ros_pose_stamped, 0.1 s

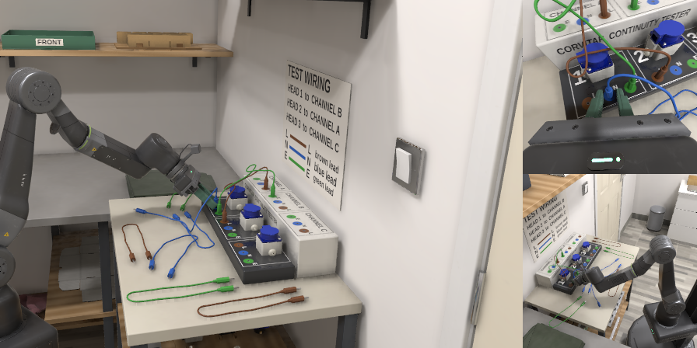R 615 -236 52, 45 -58 -68, -78 -63 1, 24. Base. Camera -481 -1269 636, 75 59 -31, 63 -78 4
pose: {position: {x: 0.6148, y: -0.2356, z: 0.0517}, orientation: {x: 0.826, y: -0.394, z: 0.361, w: 0.179}}
gripper: {position: 0.0242}
base: {forward: 0.0000, left: 0.0000, turn_left: 0.000}

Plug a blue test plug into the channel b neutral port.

pose: {position: {x: 0.6109, y: -0.2296, z: 0.0577}, orientation: {x: 0.827, y: -0.394, z: 0.360, w: 0.179}}
base: {forward: -0.0001, left: 0.0000, turn_left: 0.000}
